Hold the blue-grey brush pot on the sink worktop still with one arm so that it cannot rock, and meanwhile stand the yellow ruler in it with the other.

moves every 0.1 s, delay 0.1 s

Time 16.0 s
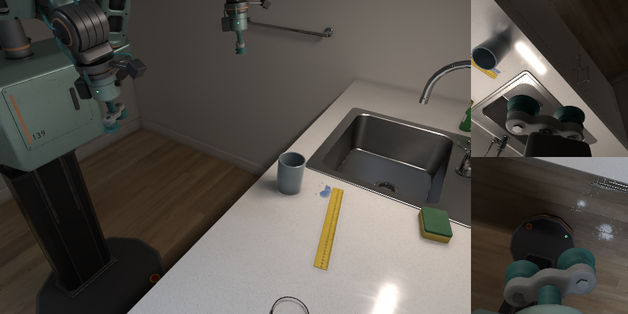C535 R441580395509599506490507401040e367516368 L505574495511599490499510599040e431510477

hold
R500502500 L500502500
R500507500e500508500 L500507500e500508500
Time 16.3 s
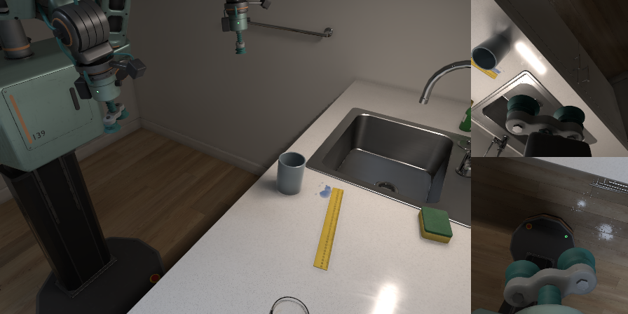C535 R441580395509599506490507401040e367516368 L505574495511599490499510599040e431510477

R500515500e500516500 L500515500e500516501
R500522500e500521500 L500522500e500521500
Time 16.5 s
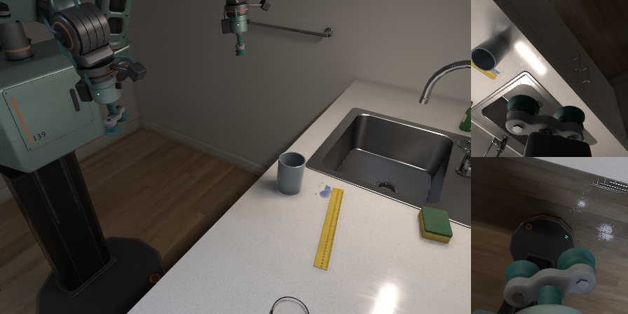C535 R441582395509599506490507401040e367517368 L504577495511599490499510599040e432511477

R500526500e501522498 L500526500e501522497
R500525500e501522497 L500525500e501522497
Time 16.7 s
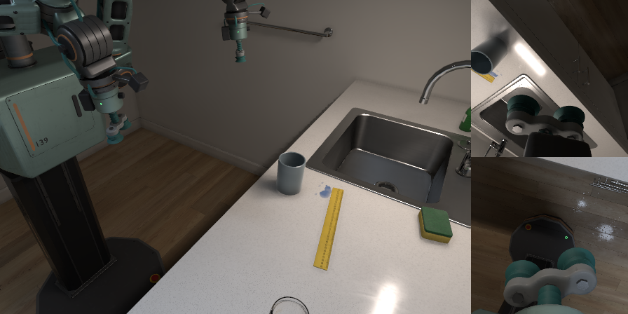C535 R441586395509599506490507401040e368522368 L505581495511599490499510599040e432516477

R500522500e500522499 L500522500e500521499
R500519500e499521500 L500520500e500521501
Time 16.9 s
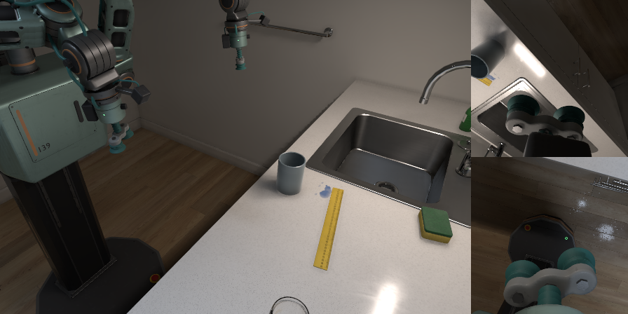C535 R441593395508599506490507401040e368527367 L505587495511599490499510599040e432520476

R499520500e499521500 L499520500e500521500
R499520500e499521500 L499520500e500521500
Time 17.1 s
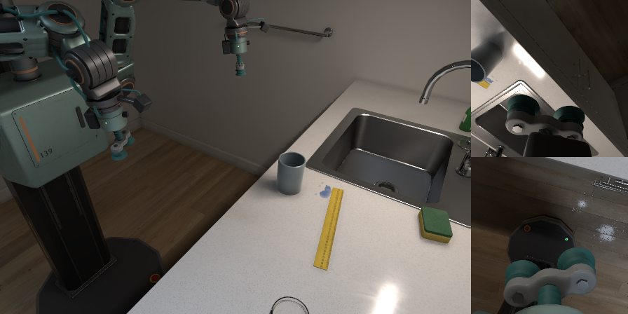C535 R441597395509599506490507401040e368531367 L505592495511599490499510599040e432525476

R500521500e500521500 L500521500e500521500
R500521500e500521500 L500521500e500521500
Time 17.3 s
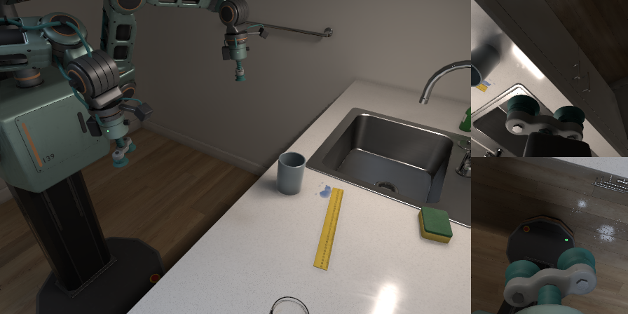C535 R441601395509599506490507401040e368536367 L504596495511599490499510599040e432529476

R500520500e500520501 L500520500e500520501
R500516500e499519502 L500516500e499519502
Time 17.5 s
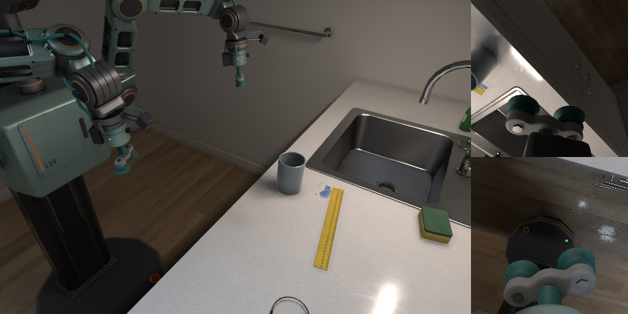C535 R441606395509599506490507401040e368541367 L505601495511599490499510599040e432534476

R500510500e498514503 L500509500e498515504
hold
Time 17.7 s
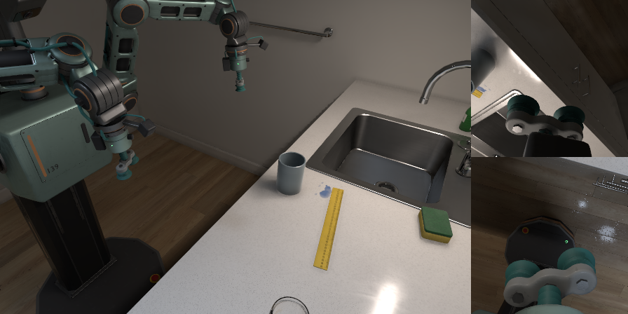C535 R441609395509599506490507401040e368545367 L505604495510599490499510599040e432538476

hold
hold
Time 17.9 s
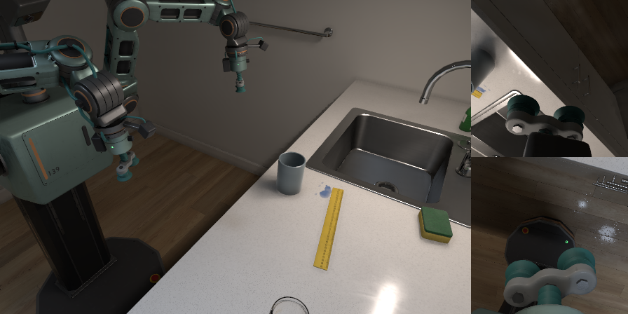C535 R441609395509599506490507401040e367546368 L505604495511599490499510599040e431540477

hold
R500500500
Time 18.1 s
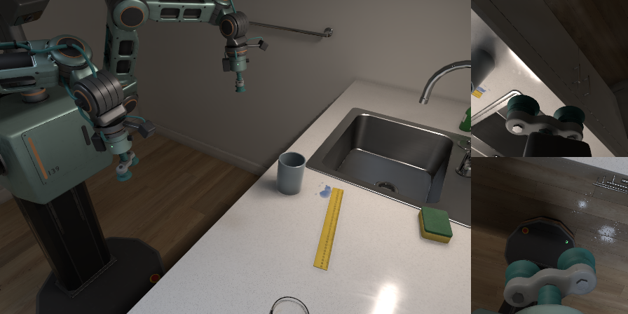C535 R441610395509599506490507401040e367546368 L505604495511599490499510599040e431540477

R504502502501501499500 L502501495499497499500
R511505506504503497500 L506502485496491496500
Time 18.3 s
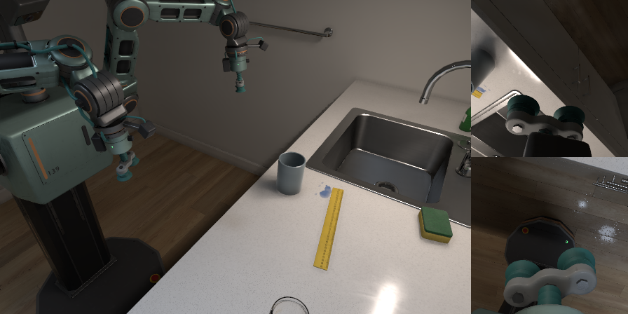C535 R441610395509599506490507401040e367546368 L505604495511599490498510599040e431540477

R520510511508505495500 L512504472491482493500
R529514514511507492500 L518505460486473491500
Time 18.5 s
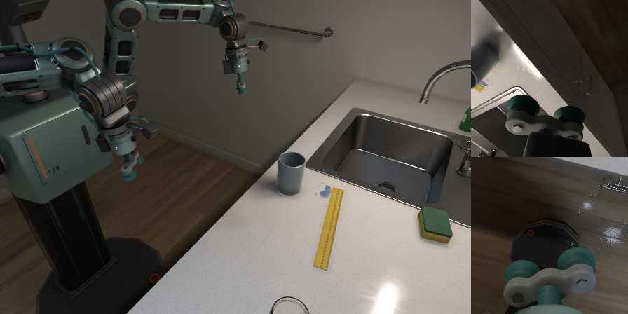C535 R444611397512599509488511401040e369548367 L506605490515598487490515598040e431540476

R533516516513508490500 L522506453482468491500
R533516517514509490500 L523507451479467491500
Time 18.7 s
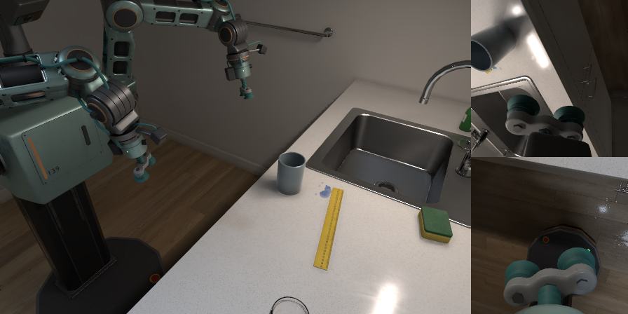C535 R451614400518597517483520403040e372552363 L511606481525595480471527592040e429540474

R532516518515509490500 L522508451478468493500
R532516517515509490500 L522509450477468496500
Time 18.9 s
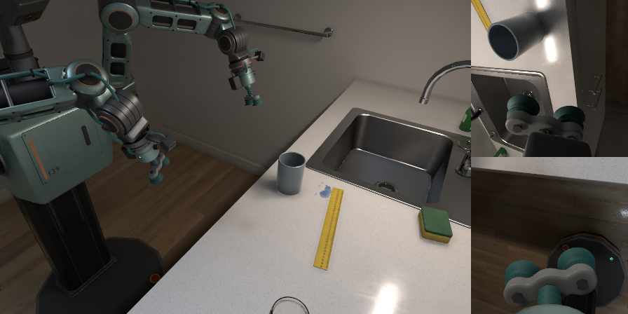C535 R456617403524594523480528406040e376557359 L514607473533591475456539581040e427540472

R531516516514509490500e520541477 L523509450478469501500
R530515515514509489500e524555474 L524510450481470506500
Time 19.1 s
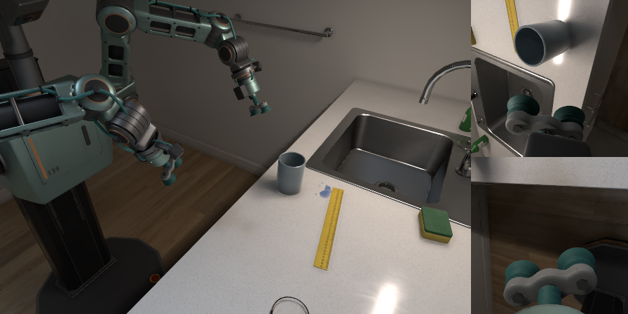C535 R465621407535588533476542413040e380564355 L520610460544584468437554556040e427542469

R529515514514509489500e524562477 L524512451483471509500
R528515513514509489500e521563482 L523513450483471511500
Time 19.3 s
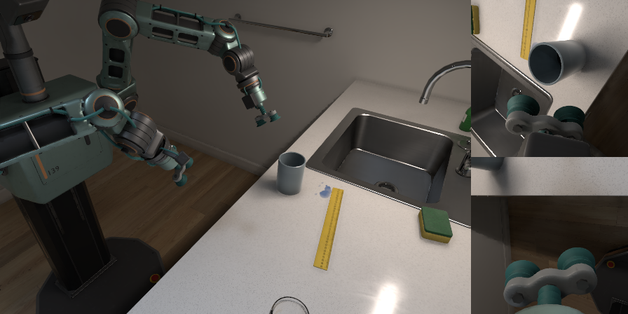C535 R471624411543581539474553419040e385575350 L525612450545583467424555533040e429544467

R526515513514509490500e517560487 L523514451483470512500
R524514513515510490500e513556491 L523515452484470512500
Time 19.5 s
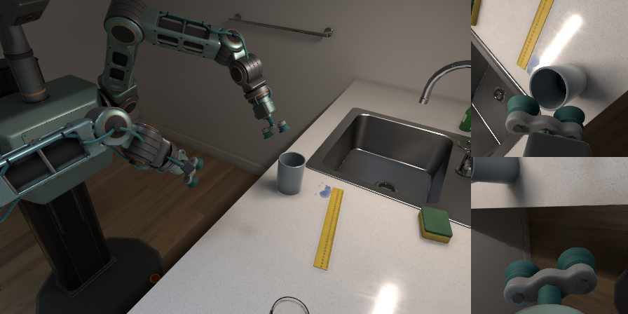C535 R477628413552574543473562427040e390588346 L530615439545583466414551509040e433547465

R523514512514509490500e509548495 L523517454486470513500
R523514512514509490500e506543497 L524519453488469514500
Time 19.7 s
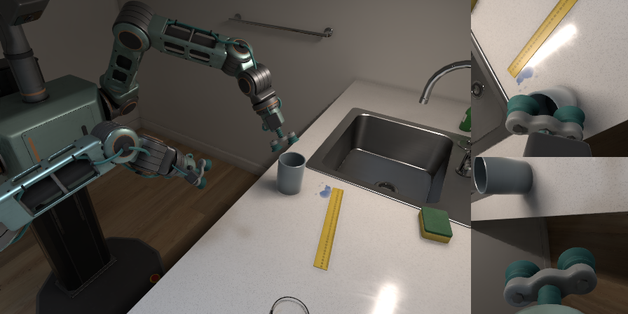C535 R482631416560565547472572436040e393599344 L535618429545583467410542485040e439550463

R522513511514509490500e505541499 L524522454489469514500
R521513511514509489500e504541498 L524525455490468513500
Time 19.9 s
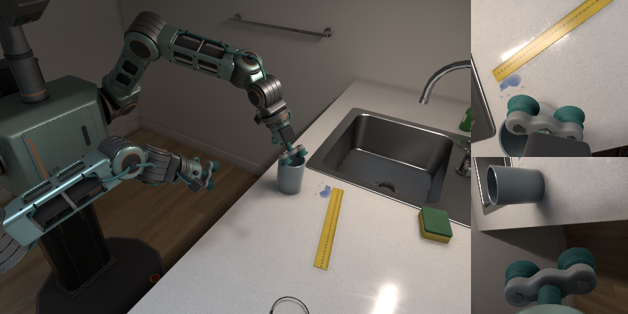C535 R487634418567556548474579445040e394608344 L540622419542586471413530462040e446556462

R519513510514509489500 L523528459490467512500
R517513509514509490500 L522532462490467511500
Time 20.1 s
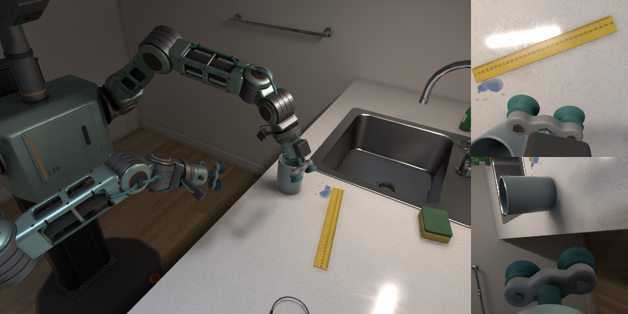C535 R491637420575546549477586455040e395617344 L544628409540588474422518441040e454563460

R517512509514508489500e501552509 L521534467491468508500
R517513509514508489500e499556512 L517535475493473505500
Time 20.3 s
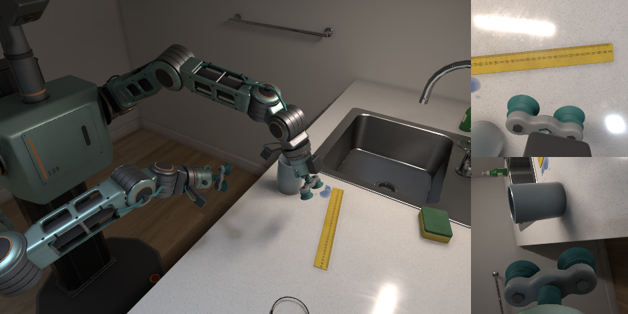C535 R495639422581535548480592465040e396625345 L549634401539590478437508423040e461574458

R515513507515509489500e498550514 L513531483495480503500
R513511507515509489500e498543516 L508524490497487501500
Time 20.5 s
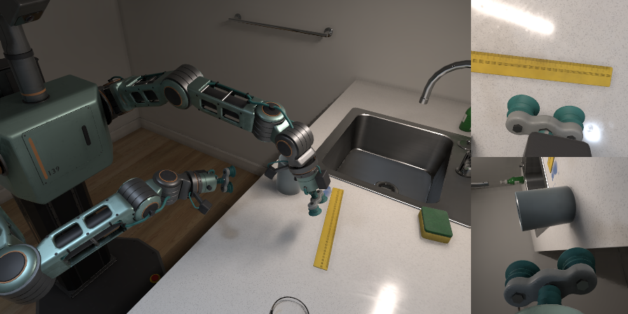C535 R499642424586524546486596476040e396637347 L552642396539590481452502412040e466586455

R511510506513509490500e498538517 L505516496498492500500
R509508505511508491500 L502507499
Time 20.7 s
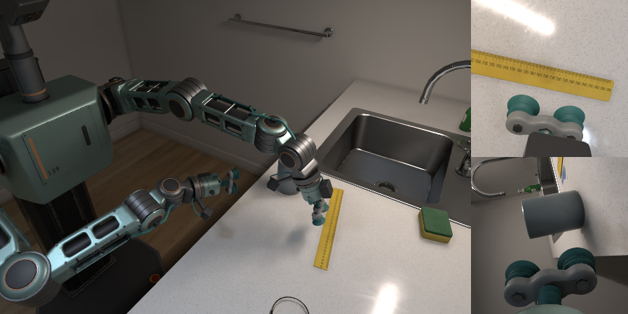C535 R501644425589516543490598485040e395646350 L554646395539590483459501409040e468595453

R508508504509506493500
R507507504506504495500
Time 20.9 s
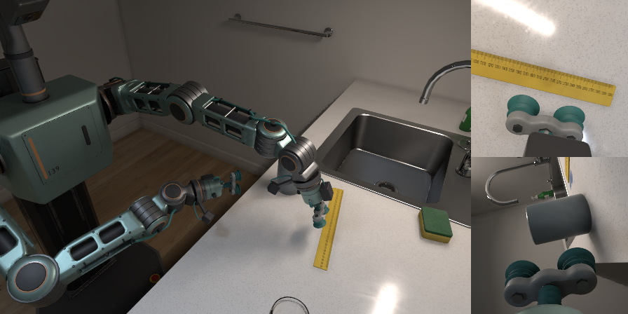C535 R504647426593505537496600495040e395653354 L554648395540590483462500408040e469597453

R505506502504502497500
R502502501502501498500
